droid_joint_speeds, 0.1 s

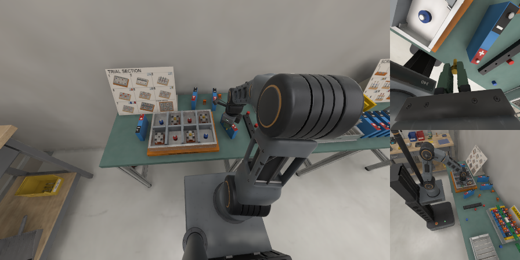R joints 8 8 127 -1 45 -57, 401 -49 172, 0 -1 -100, 76 -65 1, 12. Torso joints 522. Base. Head -5 56. Camera 11 160 718, 56 -5 -83, -9 -100 0

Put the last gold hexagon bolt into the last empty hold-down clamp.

[-0.70, 0.05, -0.06, 0.01, 0.04, -0.43, 1.00, 0.000, 0.000, 0.000, 0.00, 0.00, 0.00]
